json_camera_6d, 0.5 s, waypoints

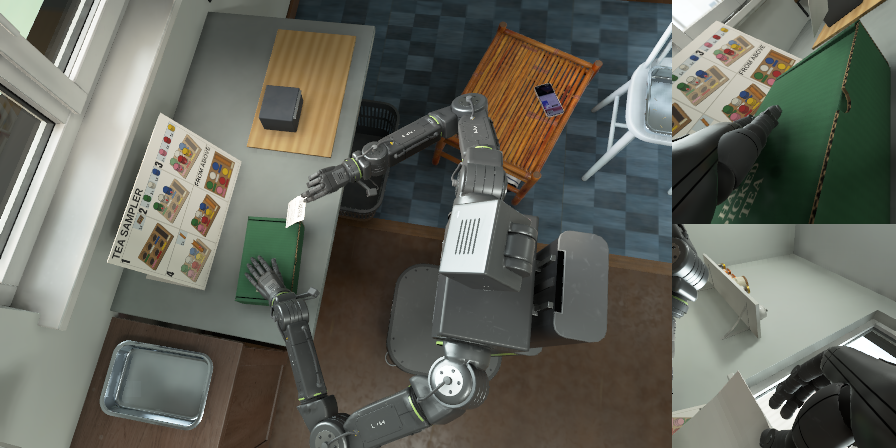R -72 -72 1165, -83 35 44, -37 26 -89, 16, tips 12 25 105, 20 53 105, 5 53 105, -9 34 55, -18 33 49. L -173 165 1261, -8 16 98, 63 78 -8, 24, tips 47 -87 62, 22 -119 82, 4 -129 86, -15 -120 83, -34 -103 71. Base. Camera 2095, -10 -29 -95
{"right": {"position": [-0.072, -0.072, 1.165], "rotation": [0.429, 0.899, 0.089, -0.367, 0.264, -0.892], "gripper": 0.016, "thumb": [0.012, 0.025, 0.105], "index": [0.020, 0.053, 0.105], "middle": [0.005, 0.053, 0.105], "ring": [-0.009, 0.034, 0.055], "little": [-0.018, 0.033, 0.049]}, "left": {"position": [-0.173, 0.165, 1.261], "rotation": [0.775, -0.608, 0.168, 0.626, 0.776, -0.076], "gripper": 0.024, "thumb": [0.047, -0.087, 0.062], "index": [0.022, -0.119, 0.082], "middle": [0.004, -0.129, 0.086], "ring": [-0.015, -0.120, 0.083], "little": [-0.034, -0.103, 0.071]}, "base": [0.000, 0.000, 0.000]}

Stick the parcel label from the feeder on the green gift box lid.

{"right": {"position": [-0.126, -0.026, 1.162], "rotation": [0.423, 0.901, 0.095, -0.373, 0.269, -0.888], "gripper": 0.016, "thumb": [0.013, 0.025, 0.105], "index": [0.020, 0.053, 0.105], "middle": [0.005, 0.053, 0.105], "ring": [-0.009, 0.034, 0.055], "little": [-0.018, 0.033, 0.049]}, "left": {"position": [-0.166, 0.203, 1.201], "rotation": [0.744, -0.644, 0.176, 0.665, 0.740, -0.102], "gripper": 0.022, "thumb": [0.047, -0.088, 0.062], "index": [0.022, -0.120, 0.082], "middle": [0.003, -0.126, 0.089], "ring": [-0.014, -0.122, 0.081], "little": [-0.034, -0.103, 0.072]}, "base": [0.000, 0.000, 0.000]}
